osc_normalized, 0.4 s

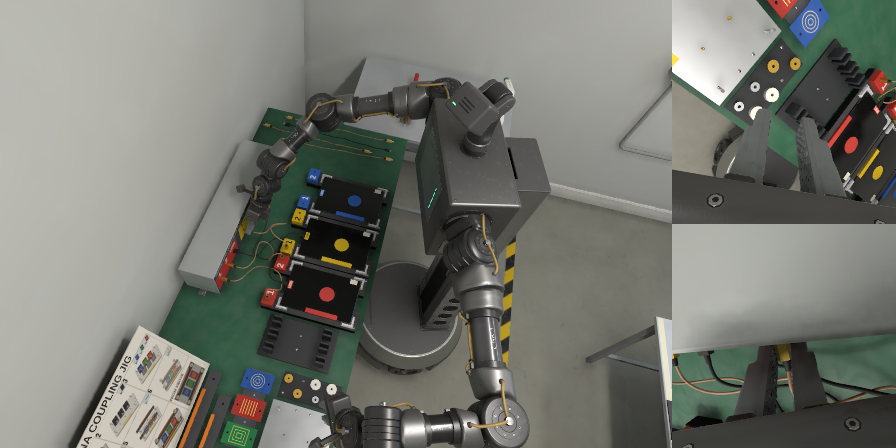R 685 -49 68, 34 33 -88, -23 -88 -42, 12. L 408 587 284, 36 -33 -88, 23 -88 42, 22. Base. Camera 439 757 1475, -4 -51 -86, -100 0 5

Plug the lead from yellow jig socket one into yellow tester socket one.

[0.093, -0.025, 0.002, 0.000, 0.000, 0.000, 1.00, 0.000, 0.000, 0.000, 0.000, 0.000, 0.000, 0.60, -0.002, 0.000, 0.000]
